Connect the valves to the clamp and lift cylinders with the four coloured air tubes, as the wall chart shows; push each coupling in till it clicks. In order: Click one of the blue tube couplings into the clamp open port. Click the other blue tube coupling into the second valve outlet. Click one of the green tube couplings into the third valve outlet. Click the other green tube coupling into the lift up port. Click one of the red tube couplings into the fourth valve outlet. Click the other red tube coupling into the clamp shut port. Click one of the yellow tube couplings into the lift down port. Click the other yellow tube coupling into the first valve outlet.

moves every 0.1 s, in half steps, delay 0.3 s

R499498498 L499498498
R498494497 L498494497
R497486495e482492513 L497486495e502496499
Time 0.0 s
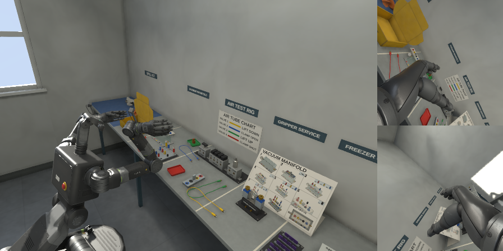C523 R472606512594490532530479407096t515488623i521606624m504606625r487607622l472604602e446689536 L385629594599489490488483402096t515512623i521394624m504394625r487393622l472396602e298660633

R493474492502500499500e469484518 L496474493502500499500e502488495
R493464492e460478515 L494464494e496480493
R494458494e459474509 L494456494e491474492
R497452495e459466505 L495450496e489466488
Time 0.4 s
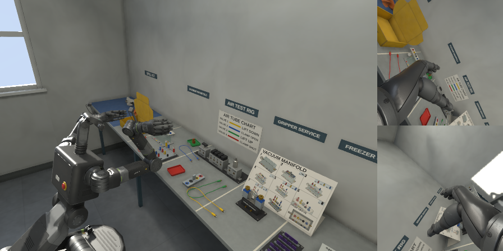C523 R472605512594490533530479407096t515488623i521606624m504606625r487607622l472604602e445688536 L385627593599489489488483402096t515512623i521394624m504394625r487393622l472396602e298660633

R498444497e459458505 L498444497500500500500e490462487
R499440498e461452504 L499440498e490460487
R499446498502500499500e467458498 L499446498e489462488
R499448498e470460496 L501448497e489462488
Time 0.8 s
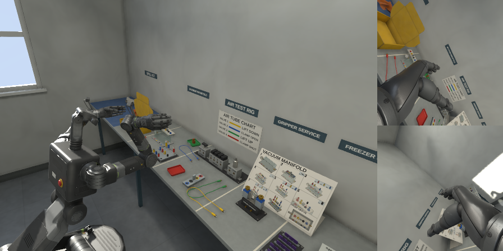C523 R471595511594489532530479407096t515488623i521606624m504606625r487607622l472604602e437681539 L384618592599489489488484402096t515512623i521394624m504394625r487393622l472396602e297654631

R501456497e472466495 L502456499e487464489
R502456499e475464496 L500456500e489464488
R500458500e476466495 L499458498e490466490
R499454498e476460495 L499452498e491464489
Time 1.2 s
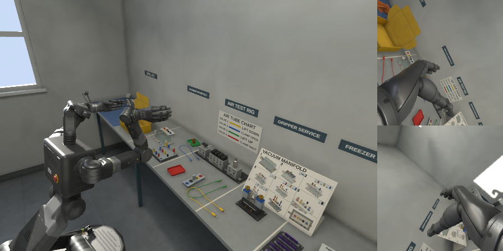C523 R471584511594488532530480407096t515488623i521606624m504606625r487607622l472604602e430672539 L384607592599488489487484402096t515512623i521394624m504394625r487393622l472396602e295645628

R499456498e476462495 L499454498e490464490
R501458497e478462494 L499458498e490464490
R502456499498500501500e479460496 L501458497e492464491
R500456500e479460496 L502456499e492462491
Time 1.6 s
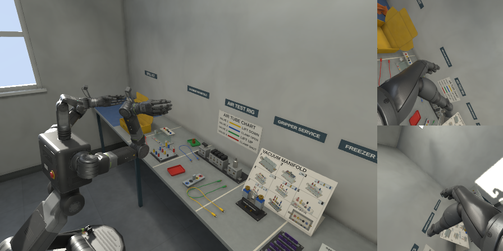C523 R471576511594488532530480407096t515488623i521606624m504606625r487607622l472604602e425664538 L384598593599489489488484402096t515512623i521394624m504394625r487393622l472396602e293638626

R499454498e479458496 L502454499e492462491
R501456497e479458496 L500454500e493462492
R502454499e480456497 L499452498e495460491
R500456500e481456499 L499454498e496462493
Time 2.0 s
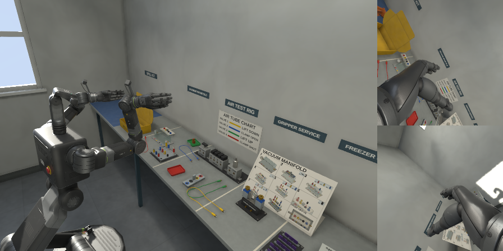C523 R471567511594489532530479407096t515488623i521606624m504606625r487607622l472604602e420656537 L384590593599488489488484402096t515512623i521394624m504394625r487393622l472396602e291630624

R500458500e483460498 L502458499e496464493
R501456497e483458498 L502458499e497464495
R501452497e484452500 L501454497e499460494
R501456497e484456500 L499454498e500462496
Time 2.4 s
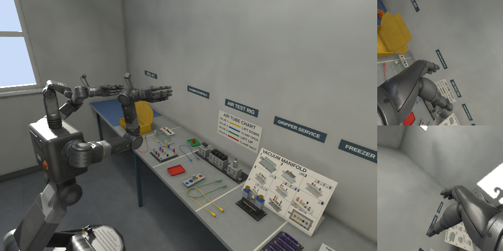C523 R471559512594489532530479407096t515488623i521606624m504606625r487607622l472604602e416648536 L384581593599489489488484402096t515512623i521394624m504394625r487393622l472396602e290623623

R500458500e485456502 L499454498e500462496
R500462500e485460502 L501460497e501468497
R500462500e484460504 L501464497498500501500e502470496
R501464497500500500500e484462504 L501466497e503472498
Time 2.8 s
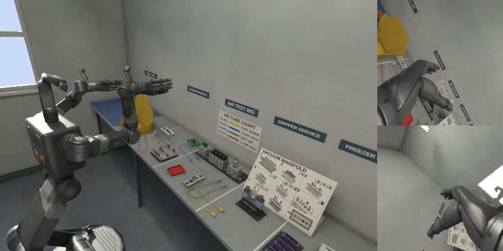C523 R472550512594489532530479407096t515488623i521606624m504606625r487607622l472604602e413639536 L384573593599489489488484402096t515512623i521394624m504394625r487393622l472396602e290615621

R501470497e483466503 L499470498e502476499
R500478496e481476504 L499478498e500482500
Re484486504 L499488498e502492499
hold
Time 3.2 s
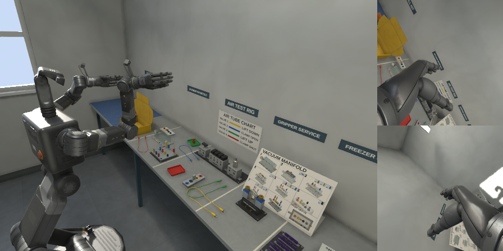C523 R472543512594489533530479407096t515488623i521606624m504606625r487607622l472604602e410631537 L385566594599489490488483402096t515512623i521394624m504394625r487393622l472396602e290609621

hold
L500494496
hold
hold
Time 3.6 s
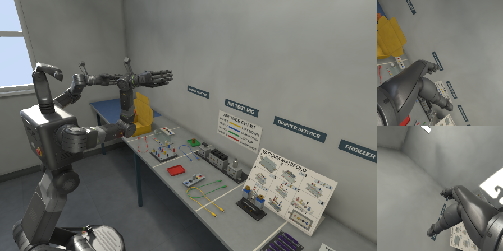C523 R472541512594489532530479407096t515488623i521606624m504606625r487607622l472604602e407628538 L385564594599489490488483402096t515512623i521394624m504394625r487393622l472396602e290607621

hold
Li499500500m500510500r500504501
Li497500500m500534493r500524499l501512505
Li495500500m501555471r501558481l504543504
Li495500500m502549457r502559455l507563480
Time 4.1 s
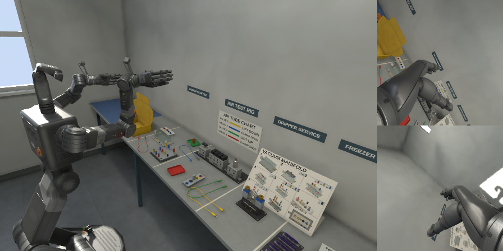C523 R472541512594489532530479407096t515488623i521606624m504606625r487607622l472604602e407628538 L385564594599489490488483402096t515512623i521394624m504394625r487393622l472396602e290607621

Lm502526462r503537450l506549456
Lm501507480r502511468l502521458
Lm500502493r501501489l500502477
Lm500500495l500500494
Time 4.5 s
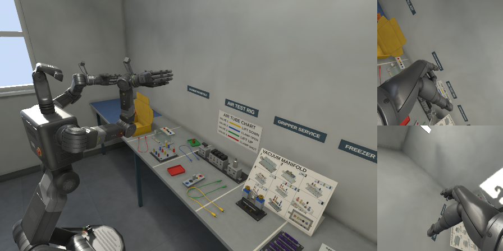C523 R472541512594489532530479407096t515488623i521606624m504606625r487607622l472604602e407628538 L385564594599489490488483402073t515512623i516395624m505453590r489457590l478453596e290607621

Lm500500496r500499496l501499496
hold
L502502495498502501500
L504506495498504504500
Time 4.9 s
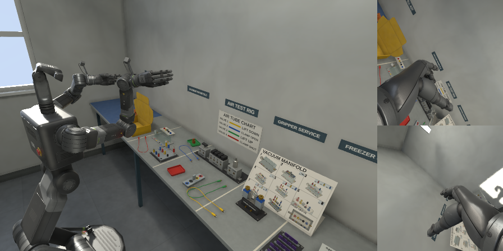C523 R472541512594489532530479407096t515488623i521606624m504606625r487607622l472604602e407628538 L385564594599489490488483402072t515512623i515395624m506456576r490460570l478462562e290607621

L508512493494506506500
L511516491492508507500e498496501
L516522488489510509500e497498502
L517526486486514512500e497496502
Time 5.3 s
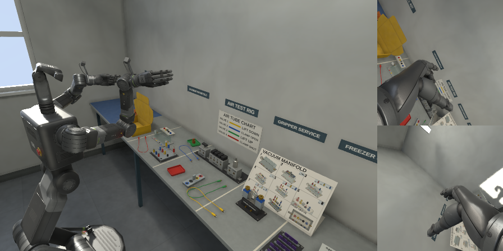C523 R472541512594489532530479407096t515488623i521606624m504606625r487607622l472604602e407628538 L385565593599490488486482403072t515512623i515395624m506456575r490460567l479461560e290607621

L518532483483516514500e497500502
L519536480480518514500e492500502
L520540479477520516500e491498500
L518542476472522516500e491498500
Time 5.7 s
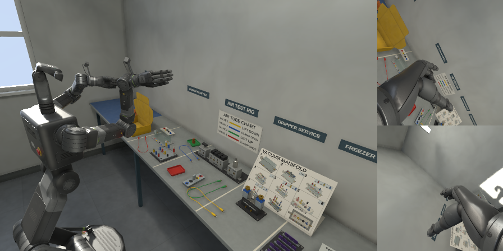C523 R472541512594489532530479407096t515488623i521606624m504606625r487607622l472604602e407628538 L389570591598496481480472406072t515512623i515395624m506456575r490460567l479461560e290607621

L517542472468522516500e491498500
Re501502502 L516544471461522517500e491500500
L512538468457524517500e493498499
Re500498500 L511536466453524518500e488500500
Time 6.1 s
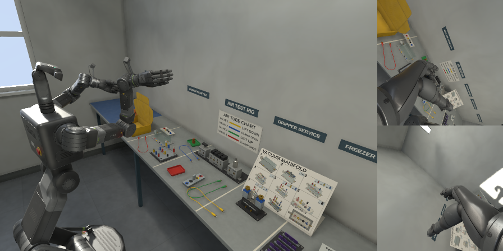C523 R472541512594489532530479407096t515488623i521606624m504606625r487607622l472604602e407628538 L393579587595501468472454416072t515512623i515395624m506456575r490460567l479461560e288607621

Re502498499 L507526464449522515500e488498500
Re502500499 L505522468444520515500e488500500
Re502498499 L504512470441518513500e487500501
Re500498500 L502504476435516511500e486500499
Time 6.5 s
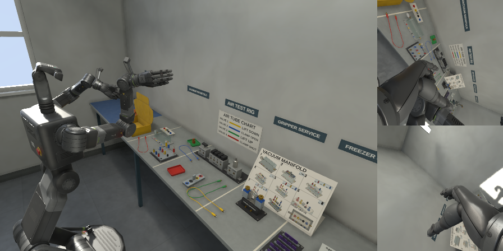C523 R472541512594489532530479407096t515488623i521606624m504606625r487607622l472604602e407628538 L395587580588499453467428439072t515512623i515395624m506456575r490460567l479461560e286607621

Re500498500 L504494482430512510500e486500499
Re500498500 L505484493424510508500e486500499
Re498500501 L506474503422504508500e486500499
Re498502501 L508468518421500506500e486502499
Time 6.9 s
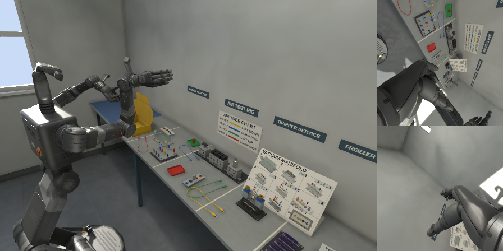C523 R472541512594489532530479407096t515488623i521606624m504606625r487607622l472604602e407628538 L396589575583484446469407480072t515512623i515395624m506456575r490460567l479461560e284607621

Re500502500 L511464533418496505500e486502499
Re502502499 L514462554413490505500e486502499
Re500500500 L517462571412484504500e486502499
Re498500501 L517468587412480504500e486502499
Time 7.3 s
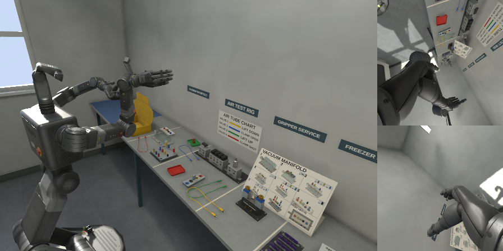C523 R472541512594489532530479407096t515488623i521606624m504606625r487607622l472604602e407628538 L397583578583462460474409532072t515512623i515395624m506456575r490460567l479461560e281606621

Re500500500 L515476604411476505500e486502499
Re500500500 L512488619411472505500e483502498
Re498500501 L509502630411468505500e485502497
Re497500502 L503518640412464506500e485502497
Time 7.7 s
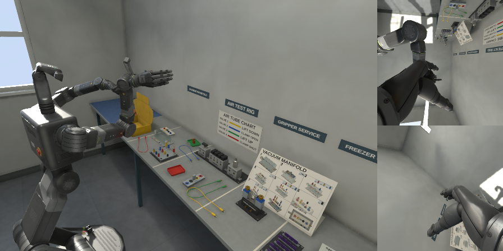C523 R472541512594489532530479407096t515488623i521606624m504606625r487607622l472604602e407628538 L401576595587451498469443576072t515512623i515395624m506456575r490460567l479461560e278607620

Re497500502 L495534645413462508500e485504497
L486550646414460510500e483502498
L477564639415460509500e487502498
L467578633418460510500e485502497
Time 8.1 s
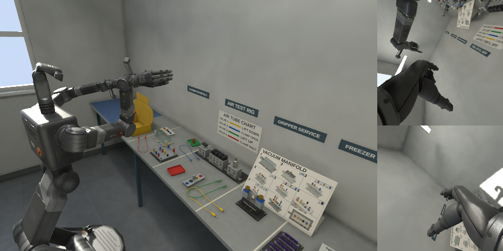C523 R472541512594489532530479407096t515488623i521606624m504606625r487607622l472604602e407628538 L402578625584468545451493587072t515512623i515395624m506456575r490460567l479461560e275607620

Re500498500 L459592622419460511500e485502497
Re500498500 L452600610420460513500e487502498
Re500498500 L446600592423460514500e487502498
L441604575426462512500
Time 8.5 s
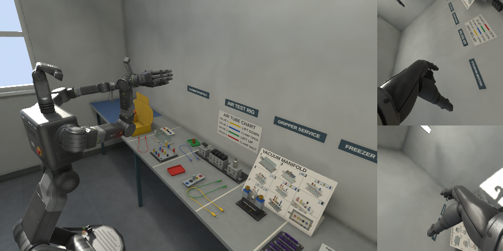C523 R472541512594489532530479407096t515488623i521606624m504606625r487607622l472604602e406628538 L397594654568509573429534561072t515512623i515395624m506456575r490460567l479461560e272607619

L438608558426464512500
L436602545431466512500
L437594531435470511500
L439588518437472510500
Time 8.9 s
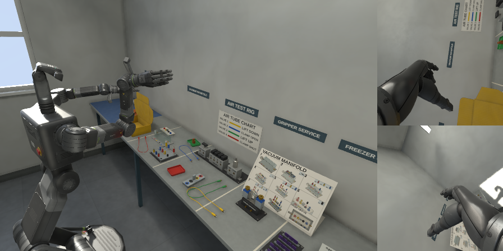C523 R472541512594489532530479407096t515488623i521606624m504606625r487607622l472604602e406628538 L385617673545554571415549517072t515512623i515395624m506456575r490460567l479461560e269608619

Re500498500 L443582505439474509500e492498498
L445572496443476509500e494498497
Re502500499 L448564490447478507500e492498498
L454554484453480506500e491502496
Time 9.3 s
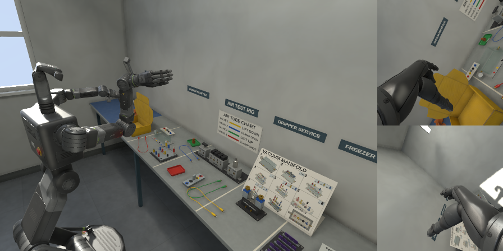C523 R472541512594489532530479407096t515488623i521606624m504606625r487607622l472604602e406628538 L371638679527584547412541477072t515512623i515395624m506456575r490460567l479461560e266608618

L461544483457482506500e493502499
Re498500501 L466536480459484505500e495500498
L470530480463488503500e495498496
L473524481469490502500e495500496
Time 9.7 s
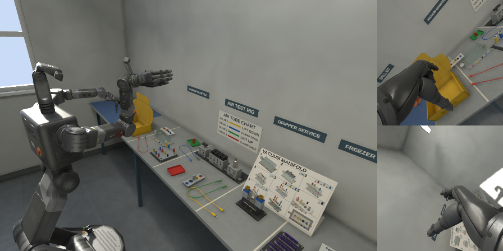C523 R472541512594489532530479407096t515488623i521606624m504606625r487607622l472604602e407628538 L361652676518597517416524452072t515512623i515395624m506456575r490460567l479461560e264608618

L478518481473492501500e496502498
L483514482478492501500e499502498
L487510485480494502500
L490504487487496501500
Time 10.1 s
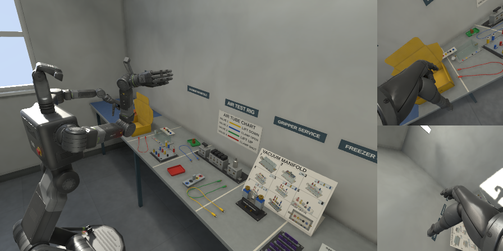C523 R472541512594489532530479407096t515488623i521606624m504606625r487607622l472604602e406628538 L355658671516599494420509441072t515512623i515395624m506456575r490460567l479461560e263608617

L494502490491498500500
hold
hold
hold
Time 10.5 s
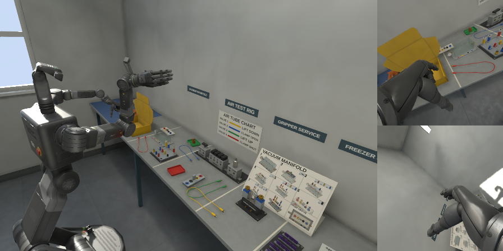C523 R472541512594489532530479407096t515488623i521606624m504606625r487607622l472604602e406628538 L352660669516597483422501437072t515512623i515395624m506456575r490460567l479461560e262608617

hold
hold
L500494496
hold
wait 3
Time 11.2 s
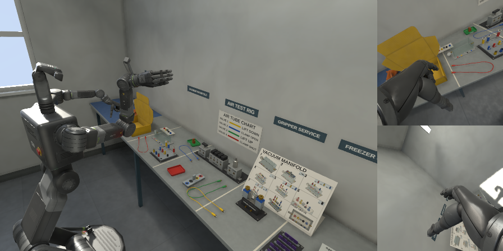C523 R472541512594489532530479407096t515488623i521606624m504606625r487607622l472604602e406628538 L352661668516597481422501437072t515512623i515395624m506456575r490460567l479461560e262608617

L501520497t500497501i500509502
L502544496t500491502i500514502
L502560496t500489501i500516497
L502556499t500489500i500512492
L501534497t500491498i500511486e509506504
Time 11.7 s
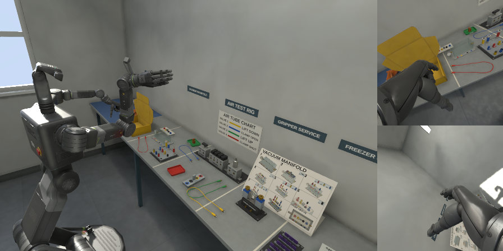C523 R472541512594489532530479407096t515488623i521606624m504606625r487607622l472604602e406628538 L352661668516597482422501437071t515512623i515397624m506456575r490460567l479461560e262609617

L501512497500498500500t500491493i501511486
Lt500488485i501510491
L500496496t500489484i501509496
Lt501489489i501506499
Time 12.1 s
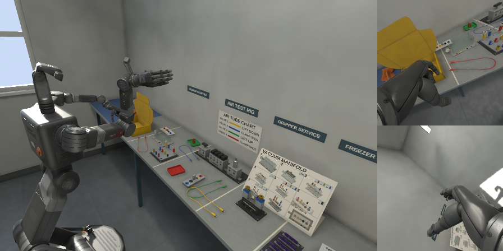C523 R472541513594489532530479407096t515488623i521606624m504606625r487607622l472604602e406628538 L352673668515597481422500437046t515498624i515417617m506456575r490460567l479461560e263612618

Lt501490495i501505499
Lt501490499i500505500 B502496499
Lt500496499i500504499m500500499r500500499 B504490497
Lt501489496i503513494m500500497r500500497l500500498 B507481495
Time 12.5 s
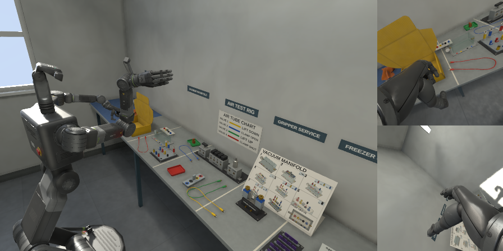C523 R472541512594489532530479407096t515488623i521606624m504606625r487607622l472604602e406628538 L352672668516597481423500437026t516483608i517429608m506456575r490460567l479461560e263612618

Lt500502500i500501500m501500500r500500499l500501500 B511474494
R511502491 Lt500499501m500500501l500500501 B514466492
Lt500499500i499500501m500500501l500500501 B516460490
Lt502485494i503514493m500500498r500500498l500499498 B518454488
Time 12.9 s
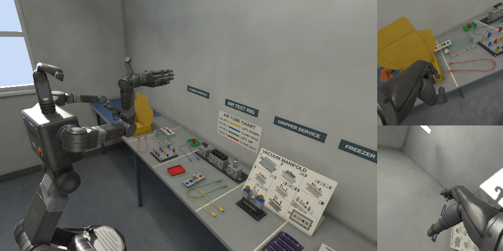C523 R475541510594489532529479407096t515488623i521606624m504606625r487607622l472604602e411628536 L357673667516597481422501437012t517473606i518436606m506456573r490460566l479461559e268612617

Lt500499500i500501500m500500501r500500501l501500500 B521448487
Lt500503502i498494503m500500501l500500501 B523444486
B524440485
B525437484
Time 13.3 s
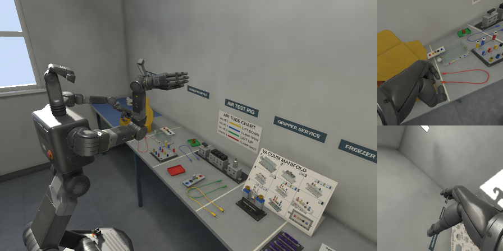C523 R493541500595489529526479406096t515488623i521606624m504606625r487607622l472604602e429628528 L379672660515597481420500439005t517468604i519441605m506456573r490460565l479461559e289611612

B526435484
Lt500501500 B526433483
R496498498500500500500 B527431483
B526433483
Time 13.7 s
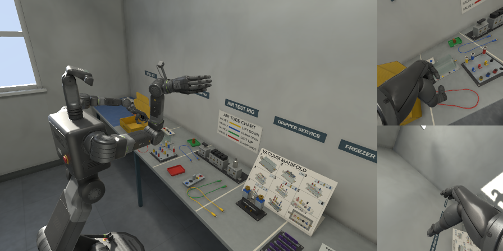C523 R519541484596489525522479405096t515488623i521606624m504606625r487607622l472604602e455628514 L412673649514597480418500443010t517471606i517435608m506456574r490460566l479461560e319612605

B526435484
B525437484
L496498500500500500500 B524440485
B522445486
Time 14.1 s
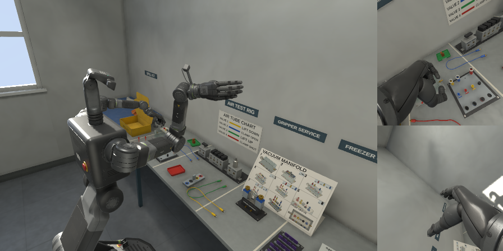C523 R547541463597489520517479404096t515488623i521606624m504606625r487607622l472604602e485628497 L448672633513597480415500447011t517472606i517435608m506456574r490460566l479461560e353612595

R497498495 B520450487
R494496497500500500500 B519454488
B516461490
B513468492
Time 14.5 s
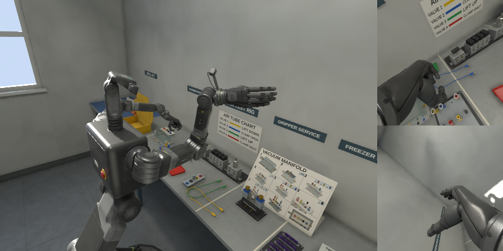C523 R571541444598490516513479403096t515488623i521606624m504606625r487607622l472604602e510628481 L480673619512597479413500451011t517472606i517435608m506456574r490460566l479461560e383612584

B510474494
B507482496
B504490498
hold
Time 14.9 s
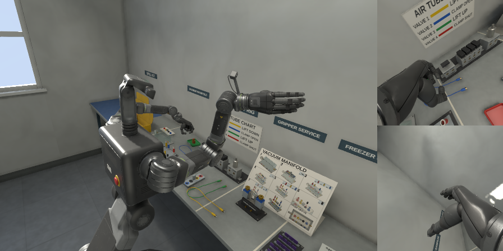C523 R587541430599490513510479403096t515488623i521606624m504606625r487607622l472604602e527627470 L502672608511597479411500454011t517472606i517435608m506456574r490460566l479461560e404612576

hold
hold
hold
hold
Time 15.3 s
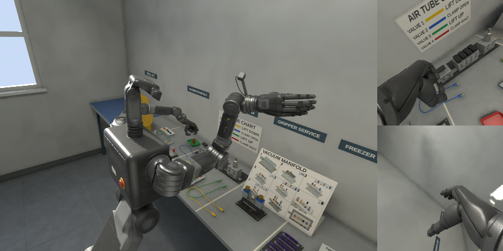C523 R592541426599490512509479403096t515488623i521606624m504606625r487607622l472604602e532627466 L508672604511597479411500454011t517472606i517435608m506456574r490460566l479461560e409612574

L503496494
hold
hold
hold
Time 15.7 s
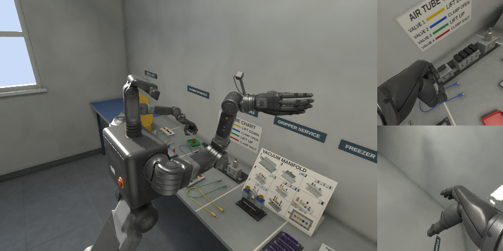C523 R591541427599489512509479403096t515488623i521606624m504606625r487607622l472604602e532627466 L507673605511597478411500454011t517472606i517435608m506456574r490460566l479461560e410612574

R498498497 L498518497
L498542497500502500500
L495570496
L494584497500504500500
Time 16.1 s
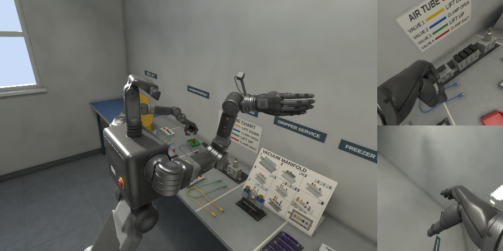C523 R591541427599490512509479403096t515488623i521606624m504606625r487607622l472604602e532627466 L507672605511597478411500454011t517472606i517435608m506456574r490460566l479461560e410612574

L492596498
L492594498502504499500
L492586498e519540496
L494572497502502499500
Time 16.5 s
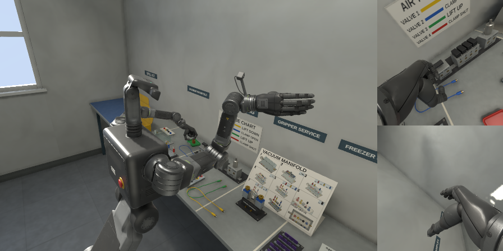C523 R591541427599490512509479403096t515488623i521606624m504606625r487607622l472604602e532627466 L506685604511597478410500456011t517472606i517435608m506456574r490460566l479461560e411617574

L495554496500502500500
L498538497
L498518497
L499504498
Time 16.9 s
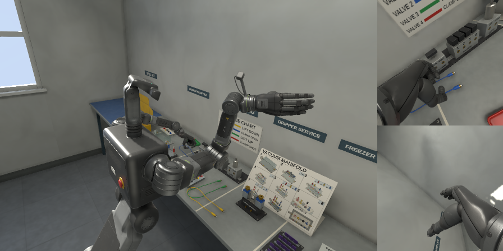C523 R591541427599490512509479403096t515488623i521606624m504606625r487607622l472604602e532627466 L505703605510597478409500458011t517472606i517435608m506456574r490460566l479461560e414625573

hold
hold
hold
L501508490
L503520485
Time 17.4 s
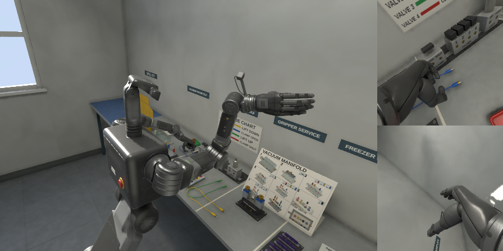C523 R591541427599490512509479403096t515488623i521606624m504606625r487607622l472604602e533627466 L505708605510597478409500458011t517472606i517435608m506456574r490460566l479461560e416629572

L506532478
L510540476
L510544476
L506546478
L505536484
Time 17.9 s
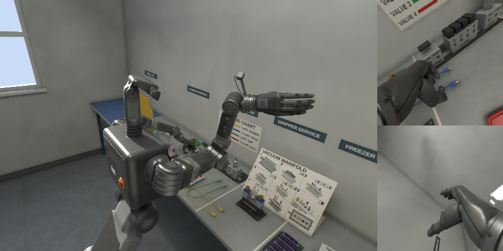C523 R591541427599490512509479403096t515488623i521606624m504606625r487607622l472604602e532627466 L505712602510597478409500458011t517472606i517435608m506456574r490460566l479461560e416631572

L501522490
L502508495
hold
hold
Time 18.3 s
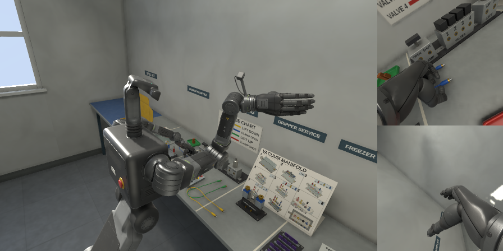C523 R591541427599490512509479403096t515488623i521606624m504606625r487607622l472604602e532627466 L507722599510597478409500458011t517472606i517435608m506456574r490460566l479461560e419636570

hold
L499498498
L499500498
L501502497
L501504497
L501504497
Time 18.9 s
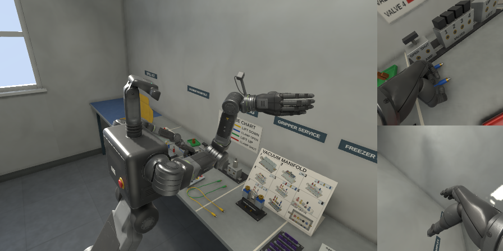C523 R591541427599490512509479403096t515488623i521606624m504606625r487607622l472604602e532627466 L507723598510597478409500458011t517472606i517435608m506456574r490460566l479461560e420637570

L498502497
L499502498
L499504498
L499496498i500499500
